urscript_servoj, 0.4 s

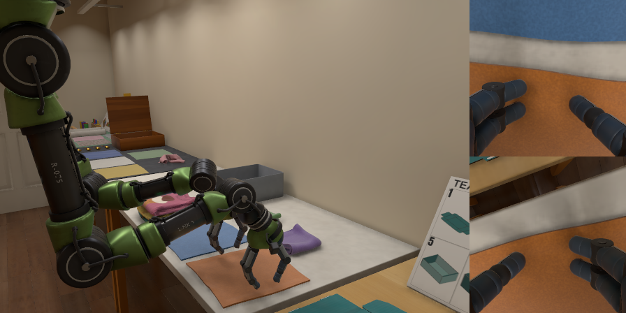R joints 4 1 107 -6 -69 -172, 534 -263 39, 0 0 -100, -98 21 0, 40, tips 0 -29 145, 12 27 147, -12 28 146. L joints -34 15 90 -23 -72 -145, 543 -47 40, 0 1 -100, 100 0 0, 39, tips 0 28 146, 12 -27 147, -12 -27 147. Torso joints 624. Base. Camera 54 -1006 538, 47 86 -21, 88 -48 -3
servoj([0.0702, 0.0235, 1.8679, -0.0963, -1.1964, -2.9998]) # right
rq_move(175) # right
set_thumb([0.000, -0.029, 0.145]) # right
set_index([0.012, 0.027, 0.147]) # right
set_middle([-0.012, 0.028, 0.146]) # right
servoj([-0.6013, 0.2605, 1.5694, -0.3953, -1.2502, -2.5320]) # left
rq_move(177) # left
set_thumb([0.000, 0.028, 0.146]) # left
set_index([0.012, -0.027, 0.147]) # left
set_middle([-0.012, -0.027, 0.147]) # left
set_torso([0.624])
set_base([0.000, 0.000, 0.0000])

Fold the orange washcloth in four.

servoj([0.0691, 0.0111, 1.8177, -0.0997, -1.1309, -2.9912]) # right
rq_move(174) # right
set_middle([-0.012, 0.027, 0.146]) # right
servoj([-0.6014, 0.2518, 1.5173, -0.4049, -1.1905, -2.5055]) # left
rq_move(176) # left
set_middle([-0.012, -0.028, 0.147]) # left
